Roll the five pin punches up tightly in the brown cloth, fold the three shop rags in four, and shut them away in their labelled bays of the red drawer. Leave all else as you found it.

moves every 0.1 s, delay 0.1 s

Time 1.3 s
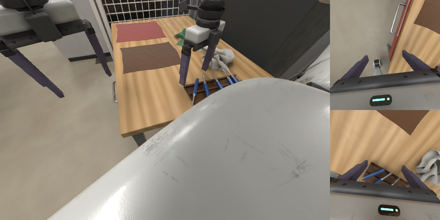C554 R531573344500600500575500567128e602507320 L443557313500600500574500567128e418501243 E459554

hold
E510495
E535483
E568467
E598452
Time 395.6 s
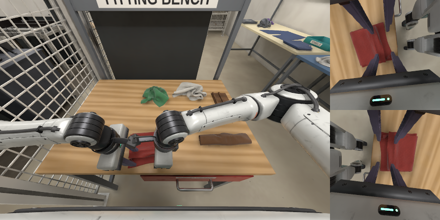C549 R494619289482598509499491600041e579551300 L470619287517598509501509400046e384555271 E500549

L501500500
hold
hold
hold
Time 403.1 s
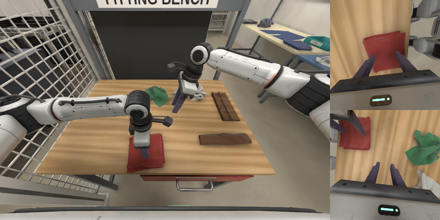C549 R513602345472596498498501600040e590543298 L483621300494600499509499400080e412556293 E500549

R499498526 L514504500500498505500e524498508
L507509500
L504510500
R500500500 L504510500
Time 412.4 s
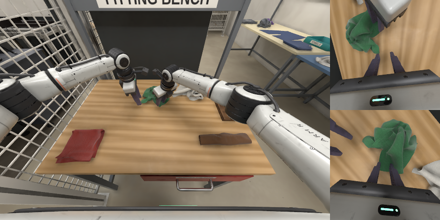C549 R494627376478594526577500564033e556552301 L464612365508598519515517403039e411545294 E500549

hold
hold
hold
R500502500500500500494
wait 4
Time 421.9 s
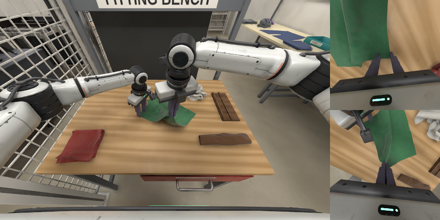C549 R510594324496599510593500536002e585532300 L466628354488599507451500413036e422549298 E500549

L502500502
L501501501
L500502500
L500502500
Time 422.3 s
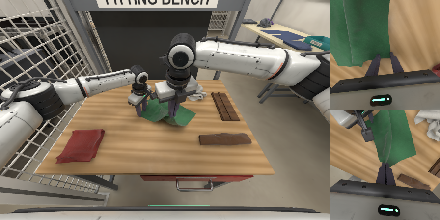C549 R510594324496599510593500536002e585532300 L466628355488599507451500413036e422549298 E500549

L500502500500500500494
hold
hold
hold
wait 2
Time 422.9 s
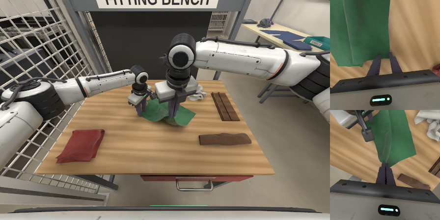C549 R510594324496599510593500536002e585532300 L466628355488599507451500413030e423549298 E500549

L500502500500500500495
hold
L500502500500500500496
hold
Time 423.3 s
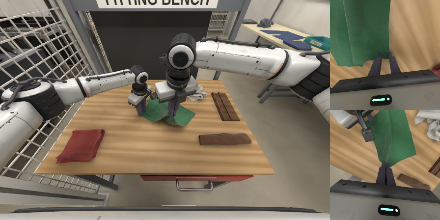C549 R510594324496599510593500536002e585532300 L466628355488599507452500413022e423549298 E500549

L500502500500500500494
hold
L500502500500500500496
hold
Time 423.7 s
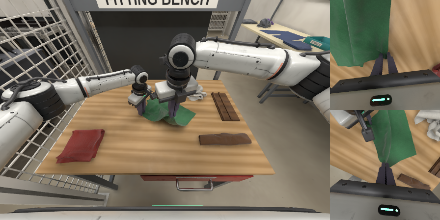C549 R510594324496599510593500536002e585532300 L466628355488599507452500413012e423549298 E500549

L500502500500500500496
hold
L500502499500500500495
hold
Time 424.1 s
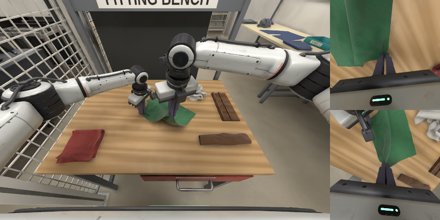C549 R510594324496599510593500536002e585532300 L467628355488599507452500413002e423549298 E500549

hold
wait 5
R496498496 L499493500500502500500
R492496492 L499484500500503500500
R491494491 L500478501500503500500
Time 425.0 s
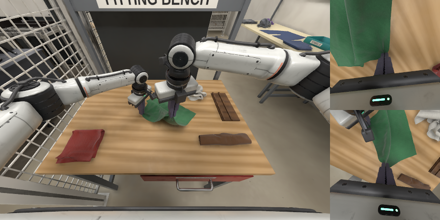C549 R509593323496599510593500536002e584532300 L466627355488599507450500413002e422548298 E500549

R491494490 L499477501500504500500
R488490488498502502500 L497474501501508499500e490485499
R485485485497503504500 L495471501503511498500e482481496
R484483484496503505500 L494469502504512498500e479484493
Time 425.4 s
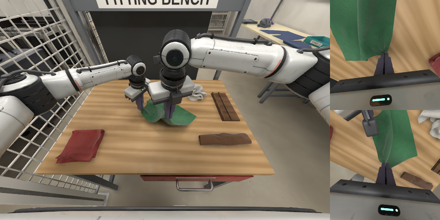C549 R504590319495599509594501535002e581530301 L466616355489599509444501417002e419543297 E500549

R484483484496503505500 L494469502504513498500e482487494
R485483485497504505500 L495469502504513498500
R485484484497504505500 L495469501504513498500
R484484484496503505500 L494468502504513498500
